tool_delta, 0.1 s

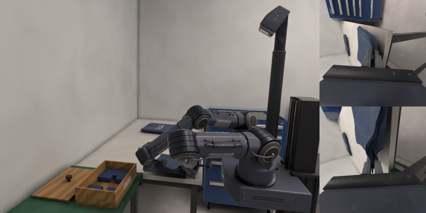R -30 538 1256, 15 53 84, -10 85 -52, 8. L 183 540 1195, 15 53 84, -12 85 -51, 9. Base. Camera 614, 0 17 99, 100 -2 0

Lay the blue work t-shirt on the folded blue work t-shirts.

R500476487488499501499 L499476487488500501496 B500500500
